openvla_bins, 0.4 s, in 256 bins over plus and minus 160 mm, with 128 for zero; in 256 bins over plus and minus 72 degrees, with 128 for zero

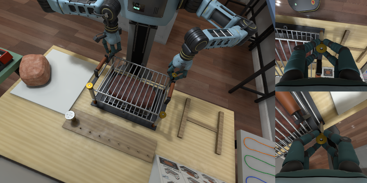R -134 -213 721, -13 48 87, -64 -71 29, 9, tips 19 -12 131, 19 14 131, -19 8 132, -19 -8 131. L 189 -87 698, -13 48 86, 96 27 -1, 4, tips 19 12 131, 19 -9 131, -19 -12 132, -19 12 131. Base. Camera 744, 13 -48 -87

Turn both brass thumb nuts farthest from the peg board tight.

127 128 128 116 170 203 0 128 138 125 128 117 124 128 121 124 128 135 124 128 128 128 117 170 204 0 128 119 125 128 135 123 128 140 123 128 116 124 128 128 128
